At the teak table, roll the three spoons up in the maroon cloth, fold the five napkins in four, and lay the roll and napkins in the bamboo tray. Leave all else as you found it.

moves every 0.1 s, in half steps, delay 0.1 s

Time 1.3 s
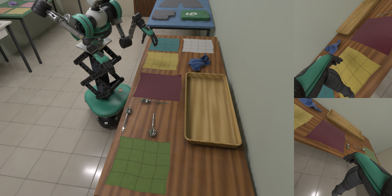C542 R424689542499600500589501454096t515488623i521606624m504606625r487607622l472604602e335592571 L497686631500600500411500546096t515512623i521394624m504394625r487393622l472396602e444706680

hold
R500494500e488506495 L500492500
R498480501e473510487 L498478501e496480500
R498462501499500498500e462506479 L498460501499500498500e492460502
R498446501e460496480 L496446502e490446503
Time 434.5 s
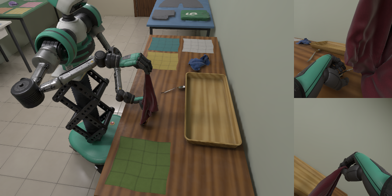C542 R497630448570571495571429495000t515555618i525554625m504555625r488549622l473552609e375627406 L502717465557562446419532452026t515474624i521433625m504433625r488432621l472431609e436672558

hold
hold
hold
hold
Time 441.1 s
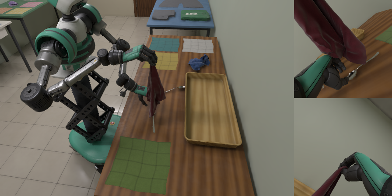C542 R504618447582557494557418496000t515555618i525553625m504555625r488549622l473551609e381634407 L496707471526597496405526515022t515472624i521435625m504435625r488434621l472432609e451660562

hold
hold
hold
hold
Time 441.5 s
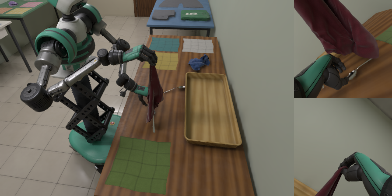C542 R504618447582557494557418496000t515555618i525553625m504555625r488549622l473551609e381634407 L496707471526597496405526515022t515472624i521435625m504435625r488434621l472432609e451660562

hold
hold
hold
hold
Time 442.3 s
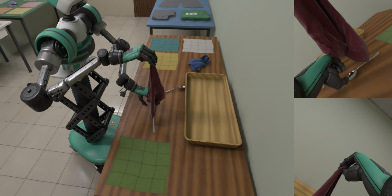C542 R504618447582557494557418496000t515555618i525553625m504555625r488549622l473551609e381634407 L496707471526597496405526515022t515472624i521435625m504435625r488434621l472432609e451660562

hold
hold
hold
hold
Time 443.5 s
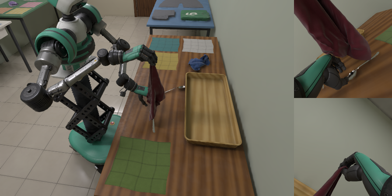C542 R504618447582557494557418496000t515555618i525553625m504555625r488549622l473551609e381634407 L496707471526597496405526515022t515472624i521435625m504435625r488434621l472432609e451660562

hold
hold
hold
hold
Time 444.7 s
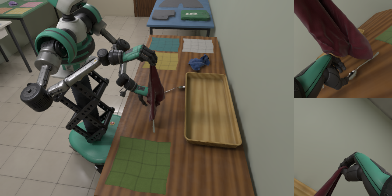C542 R504618447582557494557418496000t515555618i525553625m504555625r488549622l473551609e381634407 L496707471526597496405526515022t515472624i521435625m504435625r488434621l472432609e451660562

hold
hold
hold
hold
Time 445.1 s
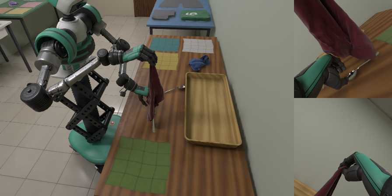C542 R504618447582557494557418496000t515555618i525553625m504555625r488549622l473551609e381634407 L496707471526597496405526515022t515472624i521435625m504435625r488434621l472432609e451660562

hold
hold
hold
hold
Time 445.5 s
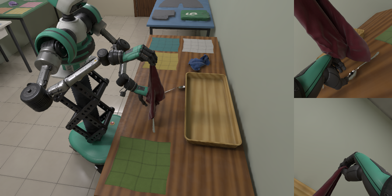C542 R504618447582557494557418496000t515555618i525553625m504555625r488549622l473551609e381634407 L496707471526597496405526515022t515472624i521435625m504435625r488434621l472432609e451660562

hold
hold
hold
hold
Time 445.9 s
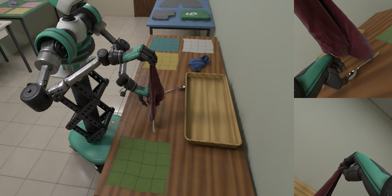C542 R504618447582557494557418496000t515555618i525553625m504555625r488549622l473551609e381634407 L496707471526597496405526515022t515472624i521435625m504435625r488434621l472432609e451660562

hold
hold
hold
hold
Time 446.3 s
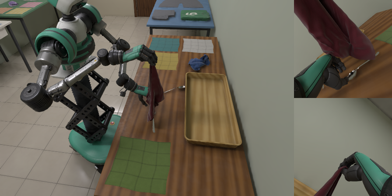C542 R504618447582557494557418496000t515555618i525553625m504555625r488549622l473551609e381634407 L496707471526597496405526515022t515472624i521435625m504435625r488434621l472432609e451660562

hold
hold
hold
hold
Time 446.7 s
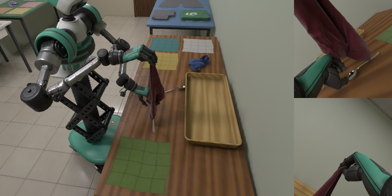C542 R504618447582557494557418496000t515555618i525553625m504555625r488549622l473551609e381634407 L496707471526597496405526515022t515472624i521435625m504435625r488434621l472432609e451660562

hold
hold
hold
hold
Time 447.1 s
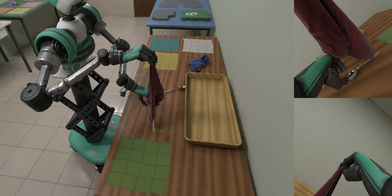C542 R504618447582557494557418496000t515555618i525553625m504555625r488549622l473551609e381634407 L496707471526597496405526515022t515472624i521435625m504435625r488434621l472432609e451660562

hold
hold
hold
hold
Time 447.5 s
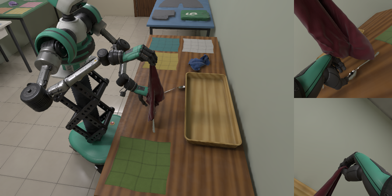C542 R504618447582557494557418496000t515555618i525553625m504555625r488549622l473551609e381634407 L496707471526597496405526515022t515472624i521435625m504435625r488434621l472432609e451660562

hold
hold
hold
hold
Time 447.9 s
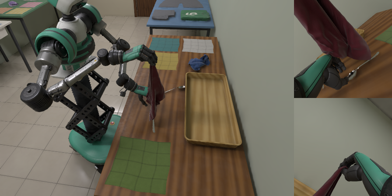C542 R504618447582557494557418496000t515555618i525553625m504555625r488549622l473551609e381634407 L496707471526597496405526515022t515472624i521435625m504435625r488434621l472432609e451660562

hold
hold
hold
hold
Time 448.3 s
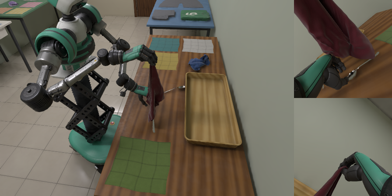C542 R504618447582557494557418496000t515555618i525553625m504555625r488549622l473551609e381634407 L496707471526597496405526515022t515472624i521435625m504435625r488434621l472432609e451660562

hold
hold
hold
hold
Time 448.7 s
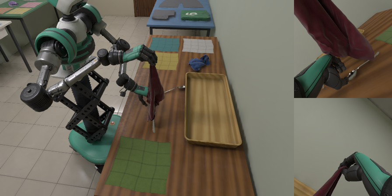C542 R504618447582557494557418496000t515555618i525553625m504555625r488549622l473551609e381634407 L496707471526597496405526515022t515472624i521435625m504435625r488434621l472432609e451660562

hold
hold
hold
hold
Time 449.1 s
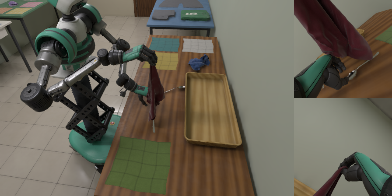C542 R504618447582557494557418496000t515555618i525553625m504555625r488549622l473551609e381634407 L496707471526597496405526515022t515472624i521435625m504435625r488434621l472432609e451660562

hold
hold
hold
hold
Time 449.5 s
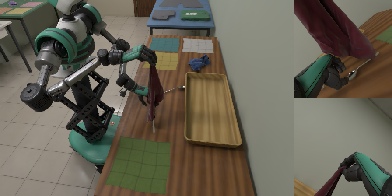C542 R504618447582557494557418496000t515555618i525553625m504555625r488549622l473551609e381634407 L496707471526597496405526515022t515472624i521435625m504435625r488434621l472432609e451660562

hold
hold
hold
hold
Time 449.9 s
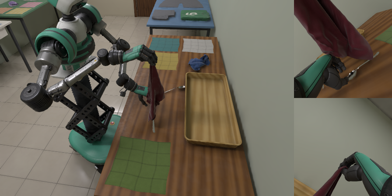C542 R504618447582557494557418496000t515555618i525553625m504555625r488549622l473551609e381634407 L496707471526597496405526515022t515472624i521435625m504435625r488434621l472432609e451660562

L501504497500498500500
L503510496500496500500
L503518494500492500500
L506524495500488500500
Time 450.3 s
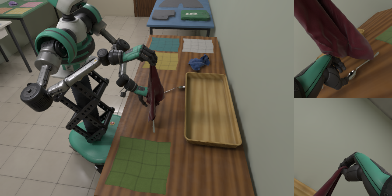C542 R504618447582557494557418496000t515555618i525553625m504555625r488549622l473551609e381634407 L497708470526597496404526514022t515472624i521435625m504435625r488434621l472432609e450660561

L507528492500486500500
L508530494500486500500
L505528493500488500500
L504522495500492500500
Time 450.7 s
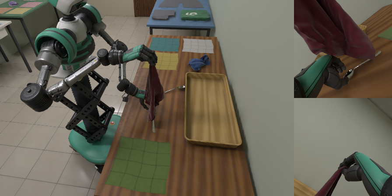C542 R504618447582557494557418496000t515555618i525553625m504555625r488549622l473551609e381634407 L498714469526597499404526505022t515472624i521435625m504435625r488434621l472432609e447660555

L501518497
L500516500
L499514498
L499512498
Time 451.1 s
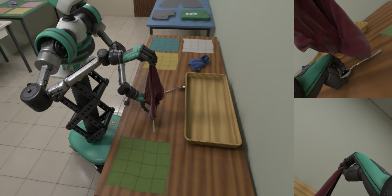C542 R504618447582557494557418496000t515555618i525553625m504555625r488549622l473551609e381634407 L499718468526597500403526502022t515472624i521435625m504435625r488434621l472432609e444660551

L500510500
L500506500
L500502500
hold
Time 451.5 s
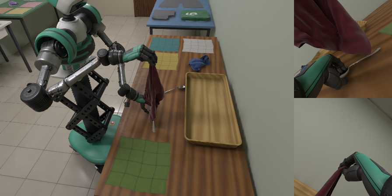C542 R504618447582557494557418496000t515555618i525553625m504555625r488549622l473551609e381634407 L499720468526597500403526502022t515472624i521435625m504435625r488434621l472432609e443660551

Lt500498500i500501500m500503500r500502500l501503500
Lt500496500i500503500m500505500r500504500l501505500
Lr500504500l500505500
Lt500496500i500503500r500504500
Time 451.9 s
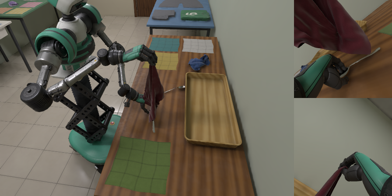C542 R504618447582557494557418496000t515555618i525553625m504555625r488549622l473551609e381634407 L499720468526597500403526502018t515470624i521436625m504437625r488436621l473434609e443660551

Lt500499500i500499500
Lt500495499i500502500m500502500
Lt500501500i500500501m499500500
Lt500496499i500502500m500501500
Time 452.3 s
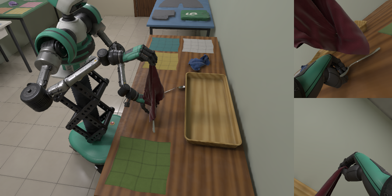C542 R504618447582557494557418496000t515555618i525553625m504555625r488549622l473551609e381634407 L499720468526597500403526502013t515467624i521438625m504440625r488439621l472437609e443660551

Lt500500501i500501500m500502500r500501500l500503500
Lt500497501i500506500m500505500r500504500l500505500
Lt500497500i500504500m500505500l500506500
Lt500495500i500505500m500505500r500504500l501506500
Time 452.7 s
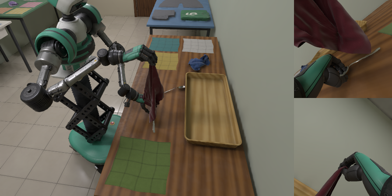C542 R504618447582557494557418496000t515555618i525553625m504555625r488549622l473551609e381634407 L499720468526597500403526502009t515465625i521440625m504443625r488441621l472440609e443660551

Lt500494500i500506500m500505500r500504500l501506500
Lt499500500m501500500r500504500
Lt500498499i500503499m500501499r500505500l500503500
Lt500492497i499503498m500502499r500502500l500503500
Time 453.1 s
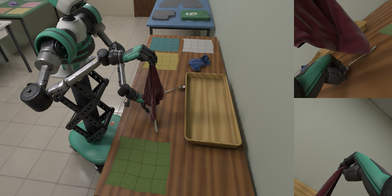C542 R503618447582557494557418496000t515555618i525553625m504555625r488549622l473551609e381634407 L499720468526597500403526502002t515463625i521445626m504447626r488445622l473447609e443660551

Lt501485495i499504498m500504499
Lt501482493i499506497m500504498r500502499
Lt501484494i500507497
Li500508497m500504498
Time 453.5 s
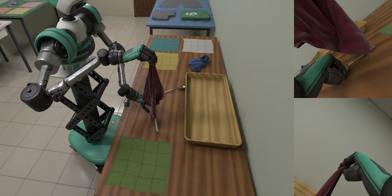C542 R503618447582557494557418496000t515555618i525553625m504555625r488549622l473551609e381634407 L499720468526597500403526502000t516461624i521445626m504448625r488447622l473450609e443660551

Lt500486495
hold
hold
L499496503500500500500
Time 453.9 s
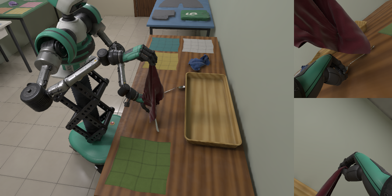C542 R503618447582557494557418496000t515555618i525553625m504555625r488549622l473551609e381634407 L499720468526597500403526502000t516461624i521446625m504448625r487447622l473450609e443660551

L500490504
L500482509
L502476512499502498500
R498498501 L501474515e520498526
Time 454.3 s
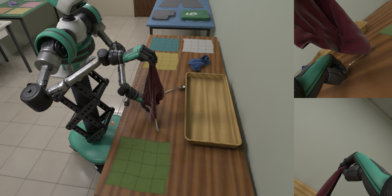C542 R504618447582557494557418496000t515555618i525553625m504555625r488549622l473551609e381634407 L499718469526597500403526502000t516460624i521445625m504449625r487447622l473450609e444661552

L500480518501502497500e520498526
L499488523501502497500e518502529
L500496530
L502498539499502498500
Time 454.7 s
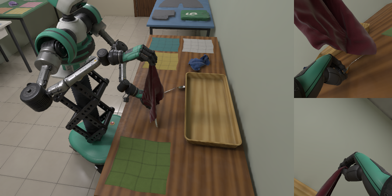C542 R503618447582557494557418496000t515555618i525553625m504555625r488549622l473551609e380634407 L498715472528596499404528504000t516460624i521445626m504448625r487447622l473450609e448661558

L503498548499504498500
L503498562501504497500t499487496r500503499
L503498571501502497500
L505500579499502498500e517504584
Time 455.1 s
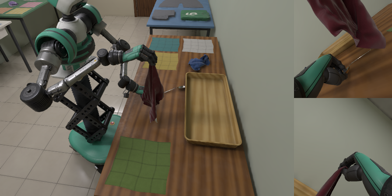C542 R503618447582557494557418496000t515555618i525553625m504555625r488549622l473551609e380634407 L499714482529596498405529506000t516460624i521445626m504448625r487448622l473450609e451663569

R499498503 L506500585498504496500e516498591
R500498504500498500500 L507500591e512496596
R500498509500496500500 L505498597501504497500e504494597
R500498509500494500500 L505500601501504497500e498490600
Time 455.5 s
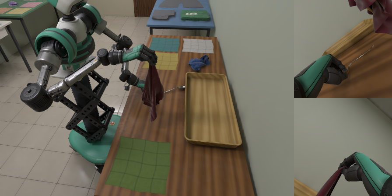C542 R503618447582557495557418496000t515555618i525553625m504555625r488549622l473551609e381634407 L500714498531595497405532508000t516460625i521445626m504448625r487448621l473450609e454663587

R499498512500494500500 L506498603501504497500e493484603
R499498512500494500500 L506500603501504497500e488480601
R501498515500492500500 L507498605501504497500e483476601
R501498515500492500500 L507500605499504498500e477470598
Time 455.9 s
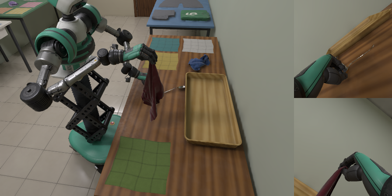C542 R504617449582557498557418499000t515555618i525553625m504555625r488549622l473551609e381633407 L501714519533594496406533510000t516460625i521445626m504448625r487448621l473450609e452661607

R500498518500490500500 L507500605498504496500t498488495m501504498e470466594
R499494521502490499500 L507498600e467462587
R499496521500490500500 L506500598501502497500e464462582
R501496520500490500500 L505500592501504497500e462462574
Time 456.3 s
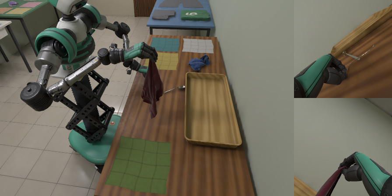C542 R504617453582557503557418502000t515555618i525553625m504555625r488549622l473551609e381633407 L502714539535593495407536513000t516460624i521445626m504448625r487448621l473450609e446654626

R501496520500488500500 L505500588501504497500e461460568
R502498521500488500500 L506500580499504498500
R500498522499488498500t505520487 L505498574499504498500
R500496522502488499500 L504500563499504498500
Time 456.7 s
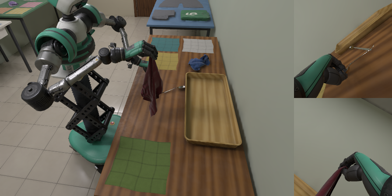C542 R504617457581558509557418507000t515555618i525553625m504555625r488549622l473551609e382633407 L504714557537593494408537515000t516460624i521445626m504448625r487448621l473450609e439646640

R500496522500488500500 L504498555501502497500
R502496521500488500500 L504500543501502497500
R502498521500488500500 L503500532499502498500
R501496520500488500500 L503504523499504498500
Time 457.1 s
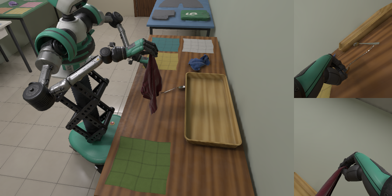C542 R504616462580557516556418511000t515555618i524553625m504555625r488549622l473551609e384633407 L504714568538592493409539517000t516460624i521445626m504448625r487448621l473450609e433641647

R501496520500490500500 L502506517r501503499
R501496520500490500500 L503510514499504498500
R501498520502490499500 L502514512
R502496517500490500500 L501516511499502498500
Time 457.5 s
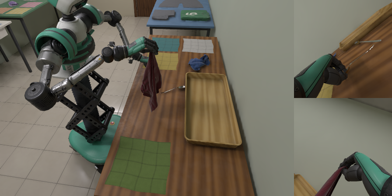C542 R505616466579557522555418515000t515555618i524553625m504555625r488549622l473551609e386633407 L505715572539592492410539519000t516460624i521445626m504448625r488449621l473450609e430640648

R501498515500492500500 L500518509501502497500
R500496513500492500500 L501514506
R499498512500492500500 L500510504500502500500t498491497i499507498r500502499
R500498509500494500500 Lt499497499i500502499m500501499r500501500
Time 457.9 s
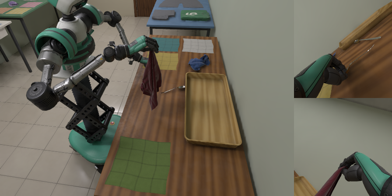C542 R505616470578557526554418518000t515555618i524553625m504555625r488549622l473551609e387632407 L505718574540591491411541520000t516460624i521445626m504448625r488449621l473450609e430641648

R499500507500496500500 Lt500501500i500499500m500499500r500499500l500499500
R499498507 Lt500501500i500498500m500498500r500498500l500498500
R500498504500498500500 Lt500501500i500498500m500498500r500497500l500497500
Lt500502500i500497500m500497500r500497500l500497500
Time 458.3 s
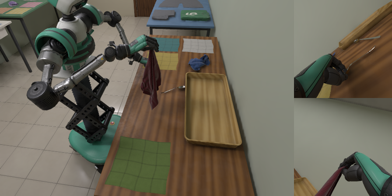C542 R505615471577557529554418520000t515555618i524553625m504555625r488549622l473551609e388632407 L505719574539592491411540521002t516462625i521444626m504447625r488448621l473449609e430641648

Lt500505500i500495500m500493500r500492500l500495500
Lt499507500i500495500m500492500r500491500l500488500
hold
Lt499502500l500493500
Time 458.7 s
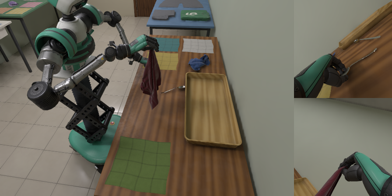C542 R505615472577557529554418521000t515555618i524553625m504555625r488549622l473551609e388632407 L505719574539592491411540521011t516466625i521440626m504441625r488441621l473443609e430641648

Ll500497500
Ll500499500
hold
hold
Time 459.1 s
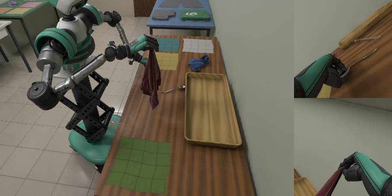C542 R505615472577557529554418521000t515555618i524553625m504555625r488549622l473551609e388632407 L505719574539592491411540521016t515468625i521438626m504438625r488437621l473435609e430641648

L500496500t500501500
L500492500t501500500
L500484500t500501500i500499500m500499501r500499500
L499478498i499500500r499500500
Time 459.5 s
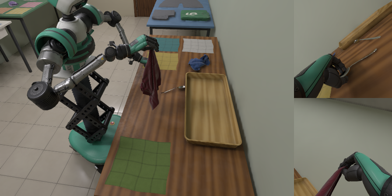C542 R505615472577557529554418521000t515555618i524553625m504555625r488549622l473551609e388632407 L505718574539592491411540521016t515469625i521438626m504438625r488437621l472435609e430640649

L499474498i500499500m500499500r500499500l500499500
L501474497i500501500m500501500r500501500l500501500
L500474496500502500500t500501500i500499500m500499500r500499500l500499500
L500476491500504500500t500499500i500500499m499500500r500501500l500501500
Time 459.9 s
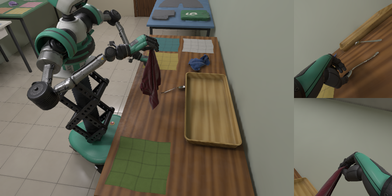C542 R505615472577557529554418521000t515555618i524553625m504555625r488549622l473551609e388632407 L505714574539591491411540521017t515469625i521437626m504437625r487437622l472435609e429638650

L503476485500510500500t500502500i500498500m500498500r500498500l500498500
L506476477499514498500t500499500i500499500m500500499r501500500l500500499
L507474469499520498500t500502500i500497501m500498500r500497500l500497500e509486500
L506474463500524500500t500500499i500501500m500500499r500499500l500499500
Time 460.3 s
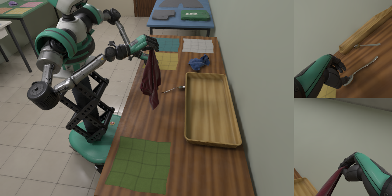C542 R505615472577557529554418521000t515555618i524553625m504555625r488549622l473551609e388632407 L506709571539591489412541526019t515470625i521436625m504436625r487436622l472434609e429637650

L507472458500528500500t500503500i500498500m500498500r500498500l500497500
L509476452500530500500t500501500i500501500m500500501r500501500l500501500
L511474452499532498500t500503501i500497500m500498501r500498500l500498500
L511476452497534499500t501500500i500499500m500499500r500499500l501500500
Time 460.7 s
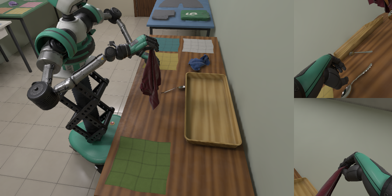C542 R505615472577557529554418521000t515555618i524553625m504555625r488549622l473551609e388632407 L507704562537591482419541541022t515472624i521435626m504435625r488435622l472432609e432635649

L511476452497534499500t500502500i500497500m500498500r500497500l500498500
L511476452500534500500t500499500i500501500m500500499r500501500l500501500
L510478454500532500500t500502500i500498500m500498500r500498500l500498500
L511480456499530498500t500499500i500501500m500500499r500501500l500500501
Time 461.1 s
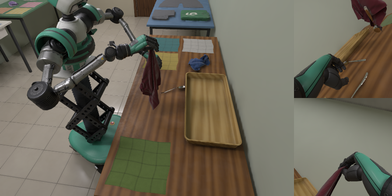C542 R505615472577557529554418521000t515555618i524553625m504555625r488549622l473551609e388632407 L509699552532591473431542559025t515473625i521433626m504434625r488433622l473431609e437633647

L510484463497524499500t500502500i500497500m500497500r500497500l500497500
L507484467500522500500t500500499i500500499m500501500r500501500l500501500
L505488475500516500500t500503500i500498500m500498501r500498500l500498499
L503492485500512500500l500498500
